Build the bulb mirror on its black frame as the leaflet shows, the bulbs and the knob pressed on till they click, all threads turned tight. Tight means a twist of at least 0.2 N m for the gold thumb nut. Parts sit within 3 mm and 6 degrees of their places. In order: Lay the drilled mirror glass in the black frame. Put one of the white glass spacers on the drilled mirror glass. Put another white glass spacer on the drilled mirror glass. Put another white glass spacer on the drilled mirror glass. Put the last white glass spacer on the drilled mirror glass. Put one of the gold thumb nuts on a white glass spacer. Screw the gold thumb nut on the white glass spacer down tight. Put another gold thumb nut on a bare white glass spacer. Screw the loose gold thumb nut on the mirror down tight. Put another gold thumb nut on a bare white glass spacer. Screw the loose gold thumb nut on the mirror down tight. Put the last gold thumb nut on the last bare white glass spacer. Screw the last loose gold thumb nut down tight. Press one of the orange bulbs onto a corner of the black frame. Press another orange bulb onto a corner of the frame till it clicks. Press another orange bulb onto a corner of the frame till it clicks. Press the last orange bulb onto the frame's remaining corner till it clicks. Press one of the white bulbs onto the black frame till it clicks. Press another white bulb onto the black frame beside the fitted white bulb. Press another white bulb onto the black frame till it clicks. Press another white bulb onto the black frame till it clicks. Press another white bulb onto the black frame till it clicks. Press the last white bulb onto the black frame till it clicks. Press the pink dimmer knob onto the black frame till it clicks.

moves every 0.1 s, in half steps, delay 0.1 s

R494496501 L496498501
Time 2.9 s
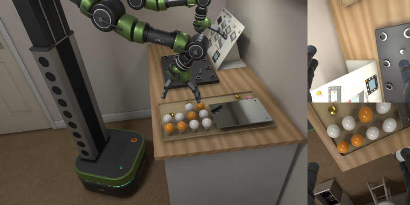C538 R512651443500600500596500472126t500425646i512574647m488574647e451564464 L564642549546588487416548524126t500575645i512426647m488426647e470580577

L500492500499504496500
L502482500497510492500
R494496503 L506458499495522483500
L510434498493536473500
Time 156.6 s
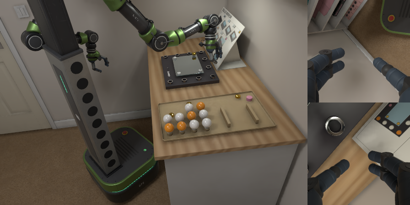C538 R578680570538591517558463572030t500476646i512523647m488523647e490624536 L388693610529592525430539440045t500532645i512469647m488470647e320611553

R526498425541600508500
R524496425541602512500
R522496425540602518500
R522498425537602522500
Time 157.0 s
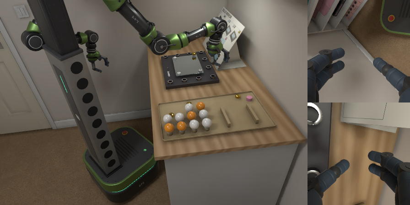C538 R583680558543589514586454521030t500476646i512523647m488523647e491625529 L388693610529592525430539440045t500532645i512469647m488470647e320611553

R522498425533602527500
R520498425529600531500
R518498426526600535500
R518496428524600538500
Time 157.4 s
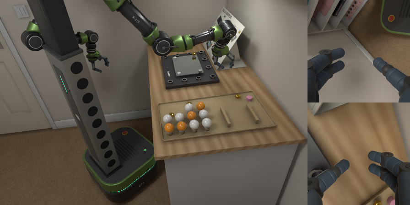C538 R587680545535593507586471458030t500476646i512523647m488523647e497623521 L388693609529592525430539440045t500532645i512469647m488470647e320611553

R516496428520602538500
R514496428516602538500
R512496426512604537500
R510496426510604533500
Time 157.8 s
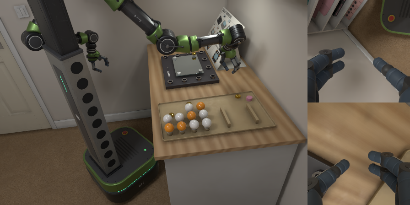C538 R589680534517599502554493416030t500476646i512523647m488523647e503619515 L388693609529592525430539440045t500532645i512469647m488470647e320611553

R508498425507606529500
R506496425506608521500
R504498423504608516500
R502498423503610510500
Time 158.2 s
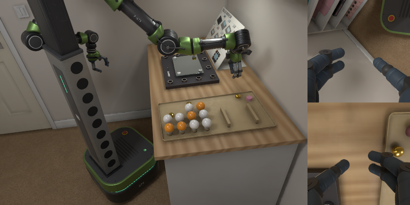C538 R591680521503600500499500400030t500476646i512523647m488523647e502619509 L388693609529592526430539440045t500532645i512469647m488470647e320611553

R502496423503610506500
R500498424502610504500
R500500424500608502500
R501512430500602500500
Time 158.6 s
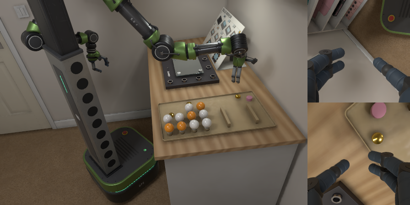C538 R591680511500600500449500414030t500476646i512523647m488523647e497623506 L388693609529592526430539440045t500532645i512469647m488470647e320611553

R501528438500590498500
R499548454500566498500
R499558470500544498500
R496550484
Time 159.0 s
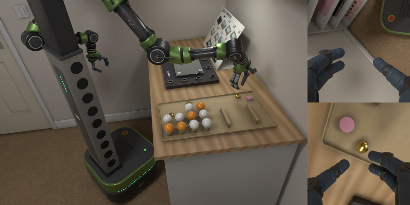C538 R592685501500600501416500446030t500476646i512523647m488523647e492626505 L388693609529592526430539440045t500532645i512469647m488470647e320611553

R497530494
hold
hold
hold
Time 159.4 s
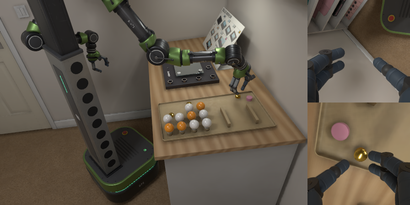C538 R591690500500600501413500452030t500476646i512523647m488523647e491626505 L388693609529592526430539440045t500532645i512469647m488470647e320611553

hold
hold
hold
R498496502
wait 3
R496518498498500500500
R496536496
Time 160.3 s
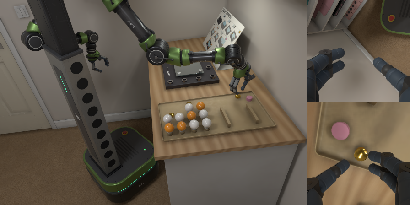C538 R591690500500600500413500451030t500476646i512523647m488523647e491626505 L388693609529592526430539440045t500532645i512469647m488470647e320611553

R496548498
R498544498
R496532500
R496516500
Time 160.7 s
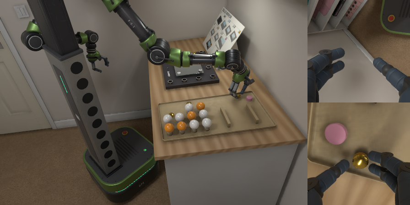C538 R591697500500600500413499451030t500476646i512523647m488523647e492626505 L388693609529592526430539440045t500532645i512469647m488470647e320611553

hold
Rt500505500i500496500m500495500
Ri500495500
R498498500t500506500i500495500m500495500
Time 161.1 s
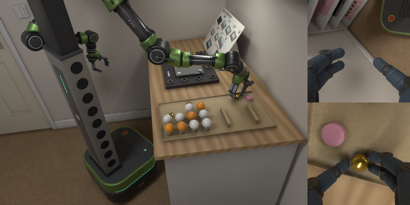C538 R591698500500600500413500451027t500478646i512522647m488521647e492626505 L388693609529592526430539440045t500532645i512469647m488470647e320611553

Rt500506500i500495500m500494500
Rt500501500i500495500m500499500
Rt500503499i500498499m500498499
Rt500507497i500496498m500495498
Rt500511495i500494497m500492497
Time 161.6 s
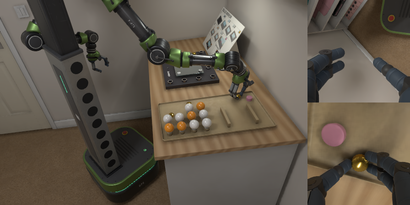C538 R591698500500600500413500451020t500481646i512518647m488519647e492626505 L388693609529592526430539440045t500532645i512469647m488470647e320611553

Rt500512495i500492497m500491497
hold
Rt500510497m500490497
hold
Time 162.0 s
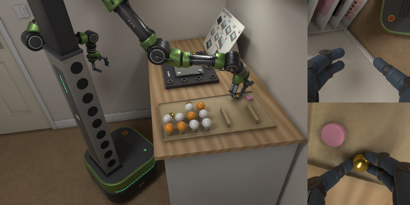C538 R591698500500600500413500451018t500483645i512518646m488519647e492626505 L388693609529592526430539440045t500532645i512469647m488470647e320611553

hold
R498468500
R496436502
R488408515500496500500
